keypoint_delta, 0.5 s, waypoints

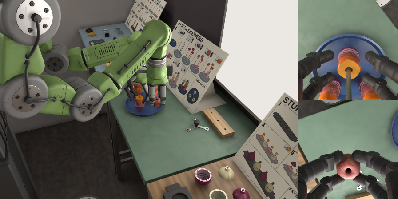R 21 600 805, 0 100 0, -8 0 100, 11, tips 18 -13 145, 18 13 145, -18 13 145, -18 -13 145. L -48 713 981, 0 100 -1, -91 1 42, 42, tips 18 31 147, 18 -28 147, -18 -28 147, -18 29 146. Base. Camera 795, 0 59 80, 100 1 0

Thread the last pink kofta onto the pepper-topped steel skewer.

R500500500499500511501500490t500506497i501492497m501490496r501508497 L500478501505499498497499502t500498500i500499500m500499500r500499500 B500500500
